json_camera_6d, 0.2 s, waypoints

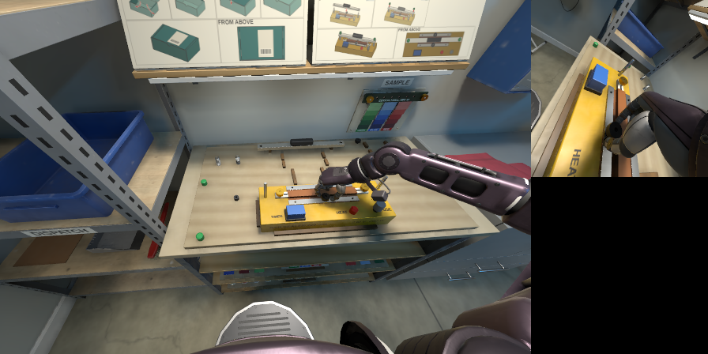R 180 56 532, 0 66 76, -93 -27 24, 17, tips 14 18 104, 13 57 105, 6 38 59, -8 35 52, -18 34 46. Base. Camera 543, 0 -66 -75
{"arm": {"position": [0.180, 0.056, 0.532], "rotation": [-0.359, 0.705, -0.612, -0.933, -0.271, 0.235], "gripper": 0.017, "thumb": [0.014, 0.018, 0.104], "index": [0.013, 0.057, 0.105], "middle": [0.006, 0.038, 0.059], "ring": [-0.008, 0.035, 0.052], "little": [-0.018, 0.034, 0.046]}, "base": [0.000, 0.000, 0.000]}

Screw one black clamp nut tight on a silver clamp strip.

{"arm": {"position": [0.180, 0.057, 0.532], "rotation": [-0.359, 0.702, -0.615, -0.933, -0.263, 0.245], "gripper": 0.005, "thumb": [-0.001, 0.027, 0.104], "index": [0.026, 0.048, 0.105], "middle": [0.006, 0.038, 0.058], "ring": [-0.008, 0.035, 0.051], "little": [-0.017, 0.034, 0.045]}, "base": [0.000, 0.000, 0.000]}
